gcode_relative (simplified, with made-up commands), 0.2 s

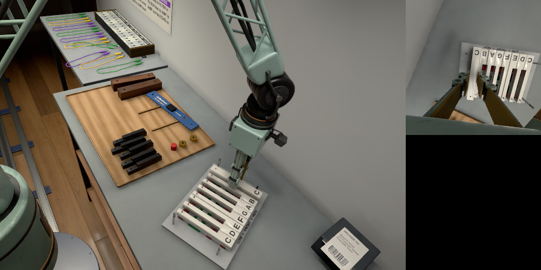R 632 -348 79, 0 0 -100, -97 -26 0, 22. Base. Camera 142 -604 732, 55 48 -69, 74 -66 13

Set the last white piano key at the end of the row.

G91 G1 X-0.1 Y0.1 Z-4.3 A0.0 B0.0 C0.0 S13.0
